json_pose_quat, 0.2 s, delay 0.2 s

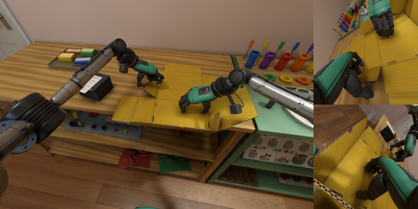R 513 -61 878, 14 2 -99, -2 100 1, 66, tips 14 6 124, 20 87 125, 4 86 125, -12 87 121, -27 88 109. L 610 139 904, 3 -6 -100, -34 94 -7, 31, tips 16 -15 107, 16 -78 107, 6 -44 74, -10 -40 66, -21 -39 60. Base. Head 10 43. Camera 113 17 1336, 66 13 -74, 17 -98 -1
{"right": {"position": [0.513, -0.061, 0.878], "rotation": [0.072, -0.010, 0.997, 0.008], "gripper": 0.066, "thumb": [0.014, 0.006, 0.124], "index": [0.020, 0.087, 0.125], "middle": [0.004, 0.086, 0.125], "ring": [-0.012, 0.087, 0.121], "little": [-0.027, 0.088, 0.109]}, "left": {"position": [0.610, 0.139, 0.904], "rotation": [0.008, -0.175, 0.984, -0.033], "gripper": 0.031, "thumb": [0.016, -0.015, 0.107], "index": [0.016, -0.078, 0.107], "middle": [0.006, -0.044, 0.074], "ring": [-0.010, -0.040, 0.066], "little": [-0.021, -0.039, 0.060]}, "base": [0.000, 0.000, 0.000], "head": [0.176, 0.750]}

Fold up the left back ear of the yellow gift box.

{"right": {"position": [0.513, -0.065, 0.861], "rotation": [0.067, -0.011, 0.998, 0.007], "gripper": 0.049, "thumb": [0.015, 0.015, 0.124], "index": [0.020, 0.082, 0.125], "middle": [0.004, 0.084, 0.125], "ring": [-0.012, 0.086, 0.121], "little": [-0.027, 0.089, 0.109]}, "left": {"position": [0.613, 0.119, 0.910], "rotation": [0.003, -0.176, 0.984, -0.037], "gripper": 0.027, "thumb": [0.018, -0.018, 0.106], "middle": [0.006, -0.044, 0.075], "ring": [-0.010, -0.040, 0.067]}, "head": [0.176, 0.748]}
